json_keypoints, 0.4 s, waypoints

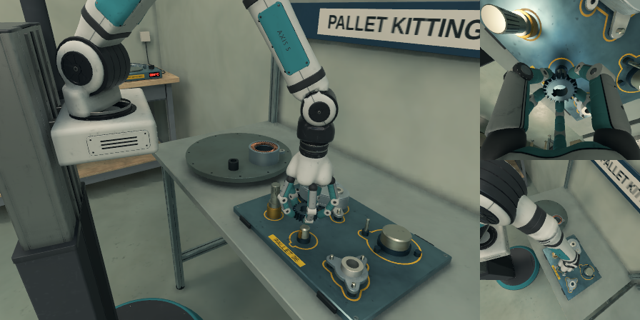R 470 -253 67, 0 1 -100, 22 -98 -1, 53, tips 0 -34 147, 34 -11 147, 20 28 146, -21 28 147, -32 -11 147. Base. Camera 110 -765 497, 32 84 -44, 94 -35 0
{"arm": {"points": [470.3, -254.8, 187.0, 461.8, -217.8, 67.5, 477.6, -288.6, 66.5], "thumb": [0.0, -33.7, 146.6], "index": [33.5, -10.5, 146.6], "middle": [20.2, 27.9, 146.2], "ring": [-20.7, 27.9, 146.5], "little": [-32.5, -10.5, 146.6]}, "base": [0.0, 0.0, 0.000]}

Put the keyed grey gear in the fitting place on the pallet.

{"arm": {"points": [470.9, -258.8, 163.9, 465.7, -229.7, 44.1, 475.2, -286.5, 43.7], "thumb": [0.0, -22.6, 142.7], "index": [16.8, -5.6, 139.9], "middle": [12.8, 14.2, 140.2], "ring": [-13.2, 13.3, 140.5], "little": [-17.7, -4.0, 140.6]}}
